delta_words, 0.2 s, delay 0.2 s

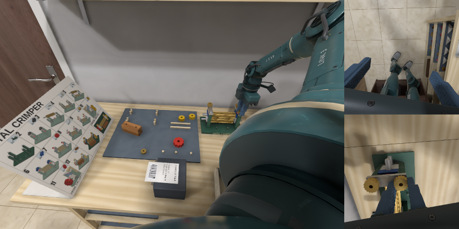R 323 466 562, -2 100 0, 8 0 -100, 22. L -465 296 -59, 0 100 0, 32 0 95, 110. Base. Head -42 41. Camera 594, 0 66 76, 100 0 0

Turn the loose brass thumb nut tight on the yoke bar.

R right 6 down 1 away 4 cw 52 tipright 1 close 22 L right 1 up 1 away 1 tipaway 0 B500500500
